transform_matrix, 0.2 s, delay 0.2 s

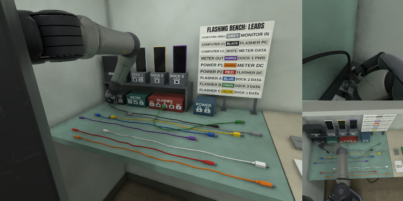R 615 -392 33, 48 -51 -71, 73 68 0, 0, tips 15 38 101, 13 59 106, 5 38 52, -9 37 46. Base. Camera -380 -160 362, 85 -41 -33, -45 -89 -5
matrix: -0.489 0.729 0.479 0.615 0.519 0.685 -0.511 -0.392 -0.701 -0.001 -0.713 0.033; gripper: 0.000; thumb: 0.015 0.038 0.101; index: 0.013 0.059 0.106; middle: 0.005 0.038 0.052; ring: -0.009 0.037 0.046
base: 0.000 0.000 0.000

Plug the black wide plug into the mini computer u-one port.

matrix: -0.481 0.738 0.474 0.616 0.522 0.675 -0.521 -0.397 -0.704 -0.003 -0.710 0.032; thumb: 0.015 0.058 0.091; index: 0.019 0.020 0.087
